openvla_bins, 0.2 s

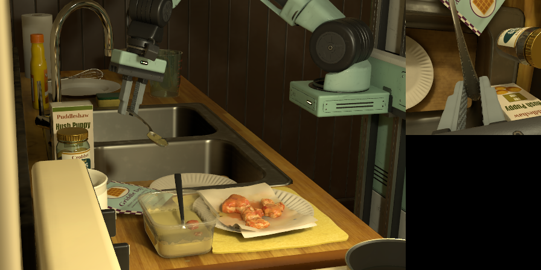R -161 -55 1459, -23 97 10, -81 -13 -57, 17. Camera 639, 2 -96 -28

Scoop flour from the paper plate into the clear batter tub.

130 140 132 121 88 127 0
